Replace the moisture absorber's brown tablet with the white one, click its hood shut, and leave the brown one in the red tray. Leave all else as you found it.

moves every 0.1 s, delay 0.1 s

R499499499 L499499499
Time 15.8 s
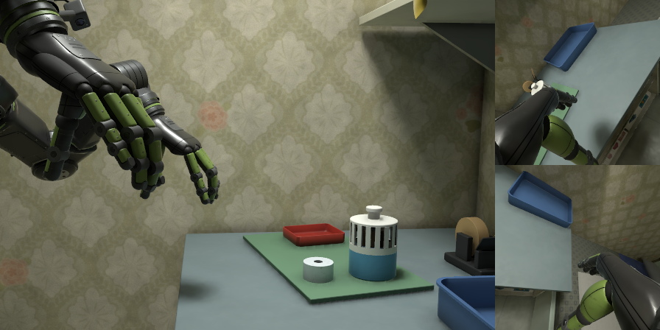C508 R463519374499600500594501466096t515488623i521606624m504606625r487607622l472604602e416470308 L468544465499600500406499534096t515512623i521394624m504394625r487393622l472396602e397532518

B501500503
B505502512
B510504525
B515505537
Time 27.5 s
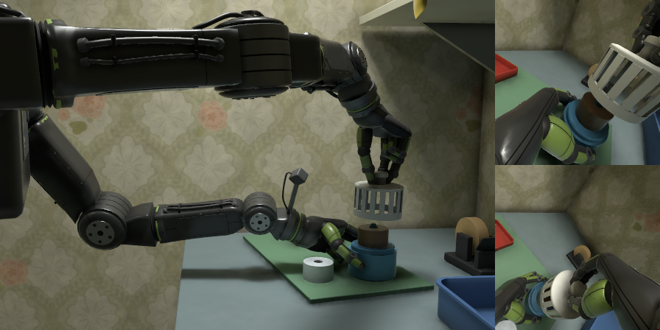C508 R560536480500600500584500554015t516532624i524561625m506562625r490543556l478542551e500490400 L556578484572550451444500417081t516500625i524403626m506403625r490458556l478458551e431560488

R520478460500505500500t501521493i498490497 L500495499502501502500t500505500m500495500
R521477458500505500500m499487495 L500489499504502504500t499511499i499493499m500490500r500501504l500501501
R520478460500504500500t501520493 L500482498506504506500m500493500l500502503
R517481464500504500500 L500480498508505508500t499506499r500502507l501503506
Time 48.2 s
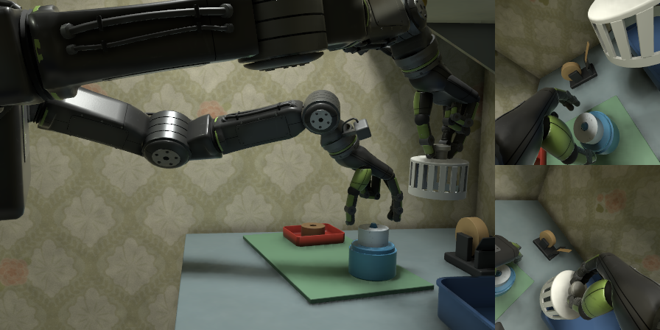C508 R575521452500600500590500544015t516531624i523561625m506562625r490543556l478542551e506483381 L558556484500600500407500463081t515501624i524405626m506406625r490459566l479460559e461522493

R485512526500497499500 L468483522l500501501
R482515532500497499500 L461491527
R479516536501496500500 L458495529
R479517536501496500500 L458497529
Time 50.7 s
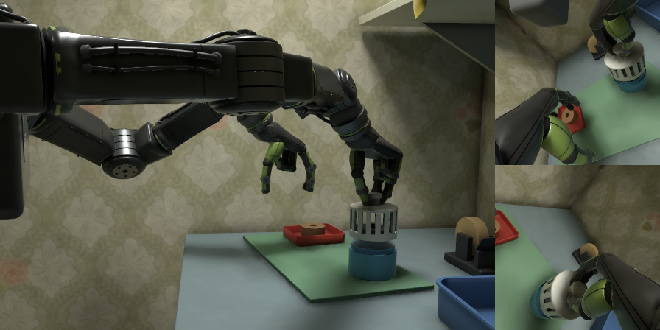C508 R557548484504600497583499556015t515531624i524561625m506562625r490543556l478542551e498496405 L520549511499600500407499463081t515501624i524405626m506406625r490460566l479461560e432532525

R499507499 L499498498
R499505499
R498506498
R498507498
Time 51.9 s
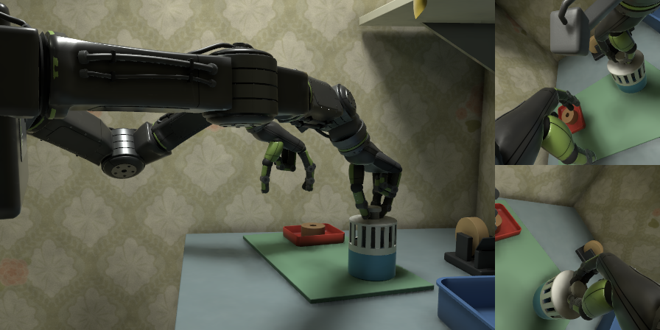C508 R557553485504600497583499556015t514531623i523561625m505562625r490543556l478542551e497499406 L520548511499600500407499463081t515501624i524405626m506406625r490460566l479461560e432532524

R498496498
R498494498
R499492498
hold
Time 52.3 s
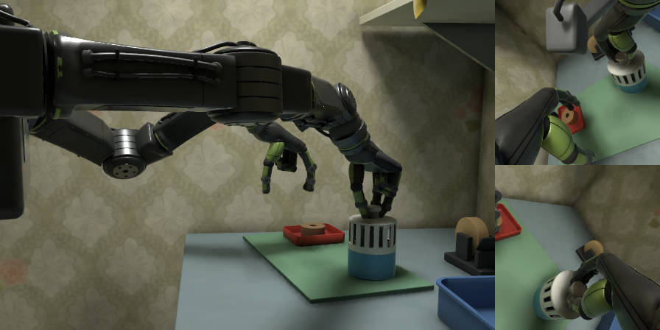C508 R557553485503600496583499556015t515531624i524561625m505562625r490543556l478542551e497498405 L520549511499600500407499464081t515501624i524405626m506406625r490460566l479461560e432532525

hold
hold
hold
R499499498
R498501498t501520493
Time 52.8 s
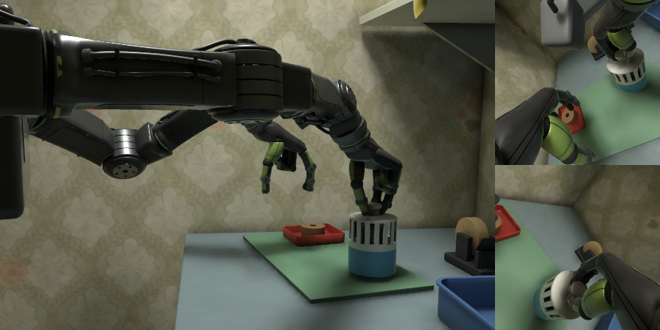C508 R557552485503600496583499556015t515531624i524561625m505562625r490543556l478542551e497498405 L520548511499600500407499463081t515501624i524405626m506406625r490460566l479461560e432532525

R498502498
R499501498
hold
hold
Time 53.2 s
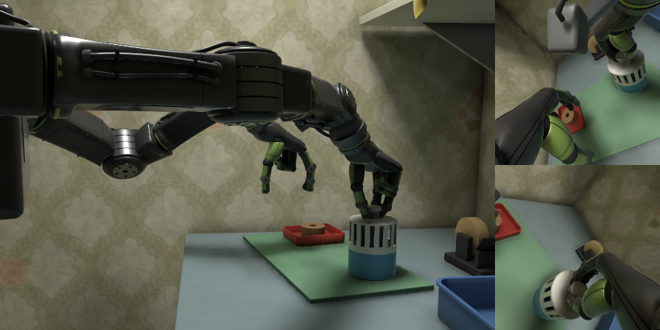C508 R558553484504600496583499556015t515531624i524561625m505562625r490543556l478542551e497499405 L520548511499600500407499463081t515501624i524405626m506406625r490460566l479461560e432532525

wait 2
Rt500520493
R499497497
R499497496
R499498497
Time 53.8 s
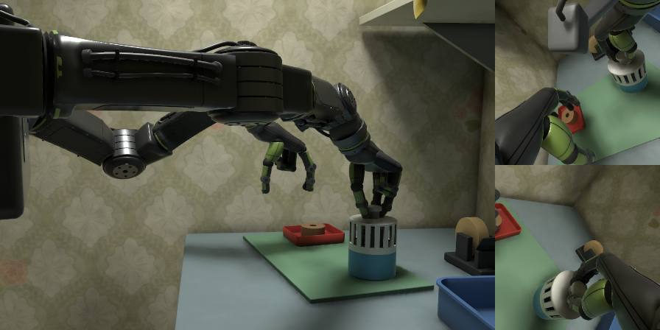C508 R558553484503600496583499556015t515531624i524561625m505562625r490543556l478542551e498499405 L520548511499600500407499463081t515501624i524405626m506406625r490460566l479461560e432532525

hold
hold
R498498498
Rt500515495i499493498m500491496
Rt500505499i500498499m500497499
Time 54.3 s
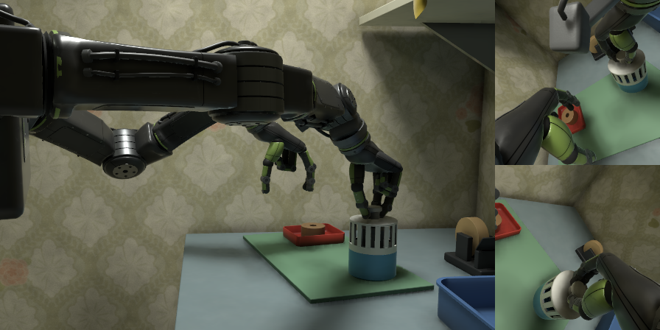C508 R557553484503600496583499556015t515531623i524561625m505562625r490543556l478542551e498498405 L520548511499600500407499464081t515501624i524405626m506406625r490460566l479461560e432532525

R499498498t500499500i500501500m500501500
Rt500497500i500503500m500503500
Rt500495500i500505500m500505500
Rt500483500i500516500m500516499r500498503l500499504
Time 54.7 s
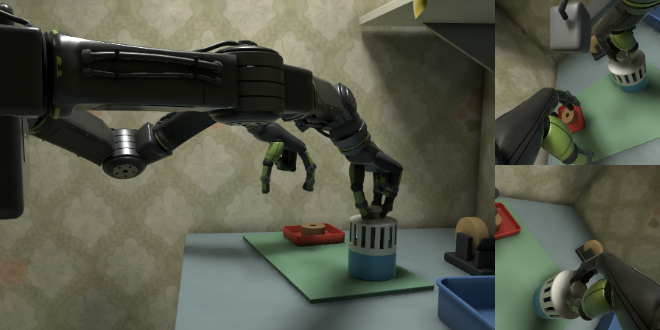C508 R557553484504600496583499556020t515529624i524563625m505564626r490543556l478542551e498498404 L520548511499600500407499463081t515501624i524405626m506406625r490460566l479461560e432532525

Rt500474500i499527500m501522499r500497504l500499503
Rt500480500i500522500m501520499r500498506l501498506
Ri500512500m501511500l500500503
Rl500500503
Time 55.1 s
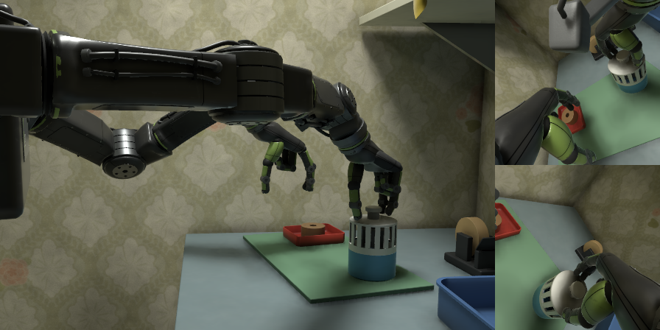C508 R557553484504600496583499556065t515507624i523587625m506585625r490540560l478540554e498498404 L520548511499600500407499463081t515501624i524405626m506406625r490460566l479461560e432532525

Rr500500502l500500502
Rr500500502
R499498498r500500502
R499492499r500500502l501500501
R499483499
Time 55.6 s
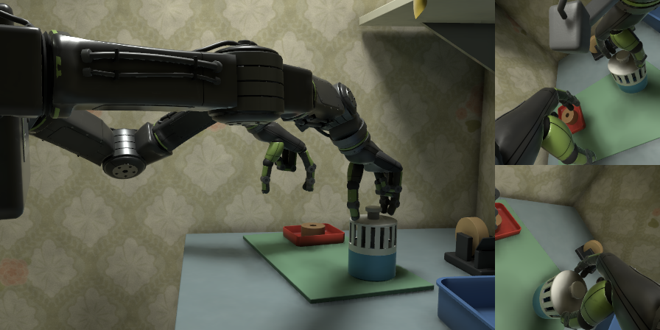C508 R557553484504600496583499556071t514504624i524590625m506589625r490540564l478540558e498498405 L520548511499600500407499463081t515501624i524405626m506406625r490460566l479461560e432532525

R498474498
R498468496l500499501
R496465488
R495464479
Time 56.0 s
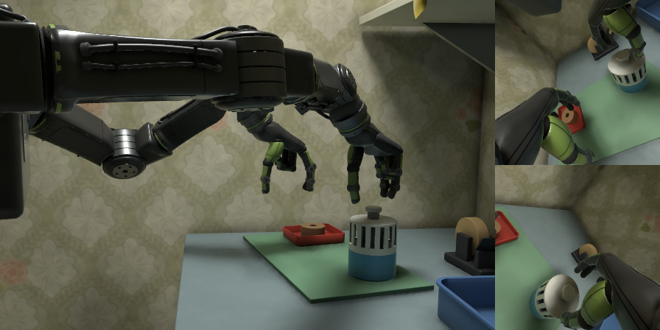C508 R557543484504600497583499556071t514504624i524590625m506589625r490540566l479539559e498493403 L520548511499600500407499464081t515501624i524405626m506406625r490460566l479461560e432532525

R494467474
R493474473
R493480476
R494485482
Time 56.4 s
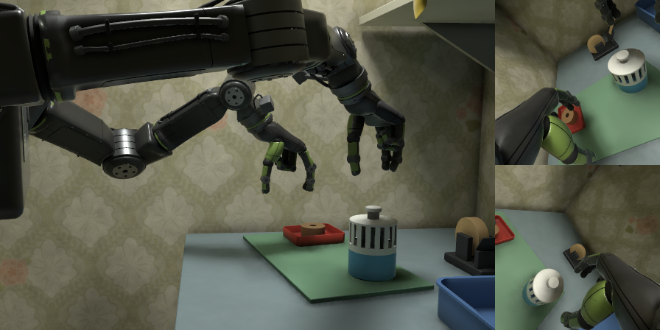C508 R555530474504600497583498556071t514504624i524590625m506589625r490540566l478539560e503484390 L520548511499600500407499464081t515501624i524405626m506406625r490460566l479461560e432532525

R497491490
hold
hold
R499499499
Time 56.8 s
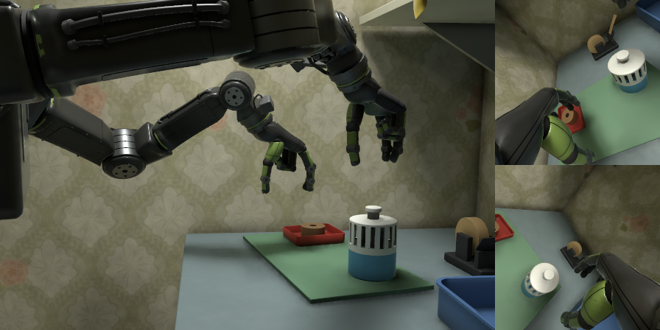C508 R554526470504600497583499556071t514504624i524590625m506589625r490540566l478539560e505482385 L520548511499600500407499463081t515501624i524405626m506406625r490460566l479461560e432532525

hold
hold
hold
hold
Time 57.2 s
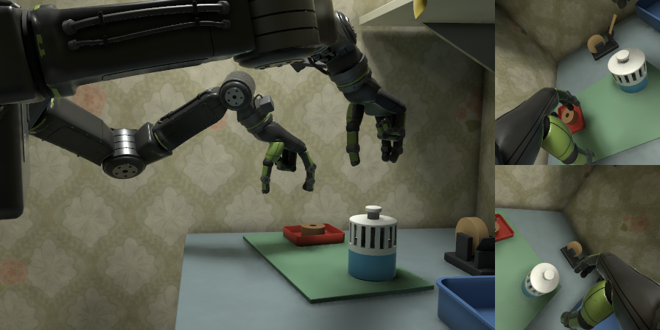C508 R553526470504600496583499556071t514504624i524590625m506589625r490540566l478539560e505482385 L520548511499600500407499463081t515501624i524405626m506406625r490460566l479461560e432532525

hold
hold
hold
hold
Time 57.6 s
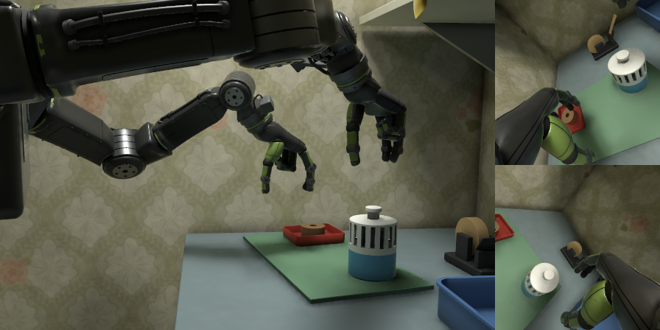C508 R554526470504600496583499556071t514504624i524590625m506589625r490540566l478539560e505482385 L520548511499600500407499463081t515501624i524405626m506406625r490460566l479461560e432532525

done
